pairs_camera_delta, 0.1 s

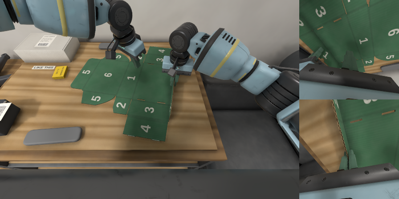R 106 -74 574, 0 58 82, -98 -14 10, 3. L -52 -145 530, 20 43 88, -72 -55 43, 0. Base. Head 0 55. Camera 1290, 0 -57 -82

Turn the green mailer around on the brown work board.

R: position x=+18 y=-10 z=+5 rotation rx=+0.0 ry=-3.3 rz=-3.8 grip=-3 | L: position x=-11 y=+1 z=+1 rotation rx=-0.7 ry=+0.7 rz=+3.2 grip=+40 | base forward=+0 left=+0 turn_left=+0.0 | head pan=-0.1 tilt=+0.0
